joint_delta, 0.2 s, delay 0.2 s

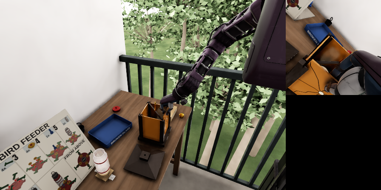R joints 49 50 -109 104 -4 -47 96, 395 -170 932, 0 -1 -100, 98 18 0, 0, tips 13 33 104, 18 43 105, 6 43 105, -8 34 51, -17 33 46. Torso joints 921. Base. Camera 127 430 1450, 47 -70 -53, -84 -54 -4

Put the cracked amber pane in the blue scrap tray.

R608575489668607422429500t505533480i498485493m497483489r500500498l500500498 T501
